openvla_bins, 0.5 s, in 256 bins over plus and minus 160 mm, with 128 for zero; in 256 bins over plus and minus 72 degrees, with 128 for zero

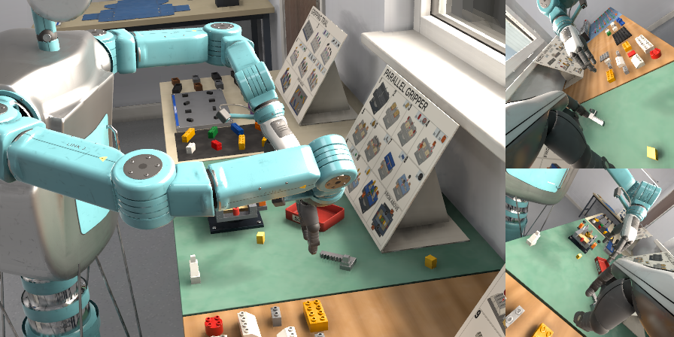R 101 127 1226, 6 91 42, -13 -41 90, 18, tips 15 24 124, 15 70 126, 6 43 74. L 67 34 1421, 7 90 44, -58 -32 75, 60, tips 15 4 124, 15 -98 125, 6 -43 74. Base. Camera 773, -6 -90 -42

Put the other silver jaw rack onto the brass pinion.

128 128 128 128 128 128 48 128 128 128 128 128 128 128 128 128 188 182 95 125 100 116 158 128 128 128 128 128 128 128 128 128 128 128 128
